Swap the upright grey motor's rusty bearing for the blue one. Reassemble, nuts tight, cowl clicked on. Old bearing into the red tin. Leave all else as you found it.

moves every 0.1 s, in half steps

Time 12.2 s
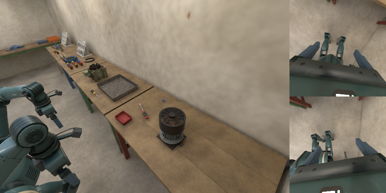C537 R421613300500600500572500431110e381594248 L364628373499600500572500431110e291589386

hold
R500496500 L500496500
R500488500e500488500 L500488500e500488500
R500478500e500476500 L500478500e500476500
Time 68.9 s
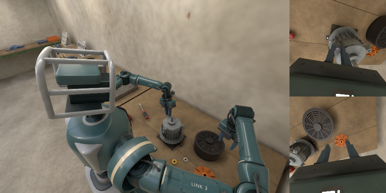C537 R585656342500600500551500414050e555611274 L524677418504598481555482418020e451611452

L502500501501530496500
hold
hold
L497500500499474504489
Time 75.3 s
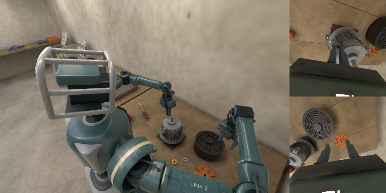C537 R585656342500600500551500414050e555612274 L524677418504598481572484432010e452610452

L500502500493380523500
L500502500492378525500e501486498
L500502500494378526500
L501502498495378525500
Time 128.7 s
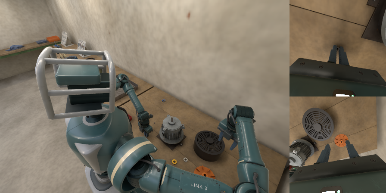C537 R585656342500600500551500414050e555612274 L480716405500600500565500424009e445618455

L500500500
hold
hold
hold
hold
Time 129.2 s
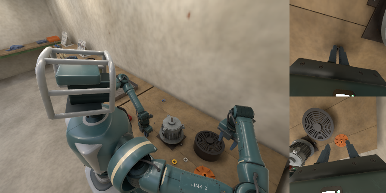C537 R585656342500600500551500414050e555612274 L480716405500600500565500424009e445618455

hold
L502500501500500500512
hold
hold
hold
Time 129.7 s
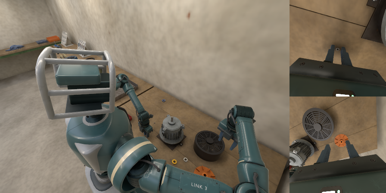C537 R585656342500600500551500414050e555612274 L481716405500600500565500424021e445618455

L500498500
L500490500
L500472500
L503434500502500501500
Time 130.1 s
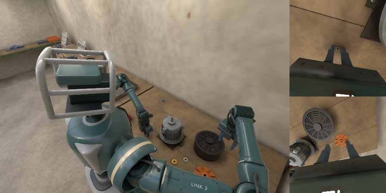C537 R585656342500600500551500414050e555612274 L481714405500600500565500424021e444617456

L507400498502500504500
L517380496502500504500
L525376495502500507500
L538376493502500507500e507422485
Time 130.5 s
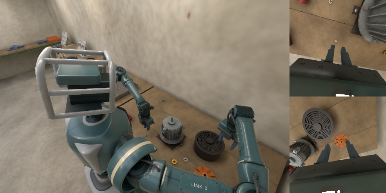C537 R585656342500600500551500414050e555612274 L483694405498600501565502424021e443602456

L550380490502500507500
L564384489502500507500
L574392487504500508500
L587404484502500507500
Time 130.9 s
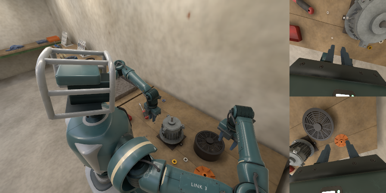C537 R585656342500600500551500414050e555612274 L497667402492600503565507424021e448590450

L596416482502500507500
L608430481502500507500
L616448480502500507500e581492419
L620476478502500507500
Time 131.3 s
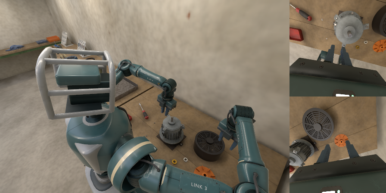C537 R585656342500600500551500414050e555612274 L515653399488599504564511424021e463586436

L619506480503500505500
L608548484503500505500
L591580488
L562606492503500503500
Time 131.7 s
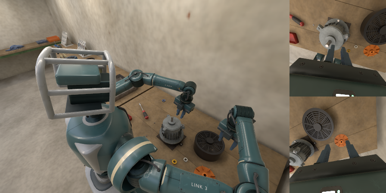C537 R585656342500600500551500414050e555612274 L538656395482598505564515424021e479597416

L534610497
L514586502503500500500
L505554504
L502528501
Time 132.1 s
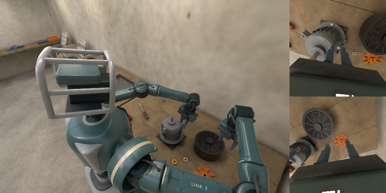C537 R585656342500600500551500414050e555612274 L545676394481598506564517425021e483609409

L500516500
hold
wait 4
L500502500
L501500498
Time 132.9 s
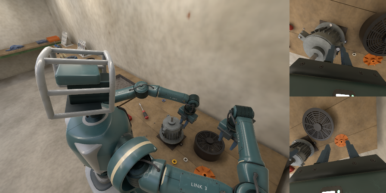C537 R585656342500600500551500414050e555612274 L545677394482598507564517425021e483609409

hold
L498502499
hold
hold
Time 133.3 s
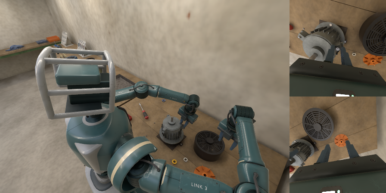C537 R585656342500600500551500414050e555612274 L545677394482598507564517425021e483609409

L500502500500500500479
hold
hold
hold
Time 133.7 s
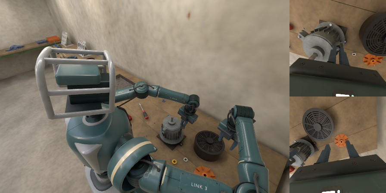C537 R585656342500600500551500414050e555612274 L545677393482598507564517425010e483609409

hold
L500504500502494501500
L500508500503484500500
L500508500507464498500
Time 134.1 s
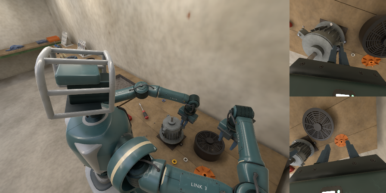C537 R585656342500600500551500414050e555612274 L545677393482598506569518430009e483610408

L499508502511444496500
L499508502514430496500
L499508502514426496500
L500508500510450498500
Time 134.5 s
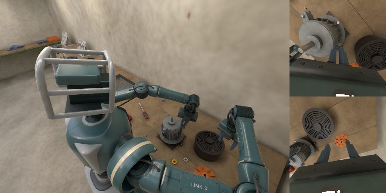C537 R585656342500600500551500414050e555612274 L545677393482598507594519471009e483609408

hold
hold
hold
L499506502506466500507
